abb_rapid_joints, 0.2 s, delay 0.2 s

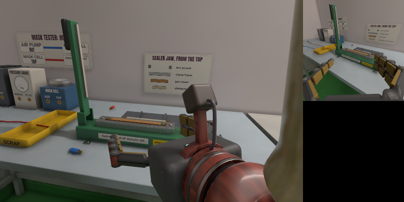R joints 93 30 34 108 68 82 3, 267 -355 145, 94 29 -18, 31 -95 7, 132. Torso joints 265. Base. Camera -30 -342 296, 96 -4 -29, -4 -100 3
MoveAbsJ [93.2,29.9,33.8,107.9,68.2,82.3,3.3], vmax, fine, tool0;
g_MoveTo 132.0;
Set_torso [265.2];
Set_base [0.0,0.0,0.0];

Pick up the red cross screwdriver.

MoveAbsJ [93.3,29.2,34.1,108.8,68.2,82.1,2.5], vmax, fine, tool0;
Set_base [4.4,-29.1,0.0];
